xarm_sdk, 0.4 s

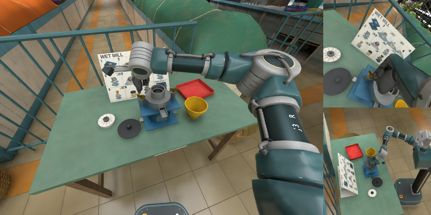R 561 69 219, 0 0 -100, 97 24 0, 0, tips 21 44 80, 17 47 124, 6 44 75, -10 40 66, -22 38 60. Base. Head -3 47. Camera 133 -6 571, 67 -4 -74, -6 -100 0
arm.set_servo_cartesian([560.9, 69.5, 218.7, -179.8, -0.1, 103.9])
arm.set_gripper_position(0)
arm.move_thumb(20.9, 44.1, 80.2)
arm.move_index(17.3, 46.9, 124.2)
arm.move_middle(5.8, 43.8, 74.6)
arm.move_ring(-9.9, 40.4, 66.4)
arm.move_little(-22.3, 38.3, 60.0)
base.move(0.0, 0.0, 0.0)
head.move(-3.5, 47.4)

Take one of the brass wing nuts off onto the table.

arm.set_servo_cartesian([564.5, 70.8, 219.5, -179.9, -0.2, 103.9])
arm.move_thumb(21.6, 43.9, 81.0)
arm.move_index(17.1, 48.1, 125.0)
arm.move_middle(5.8, 43.5, 74.5)
arm.move_ring(-9.9, 40.4, 66.3)
arm.move_little(-21.9, 38.0, 60.1)
base.move(0.2, 0.0, 0.0)
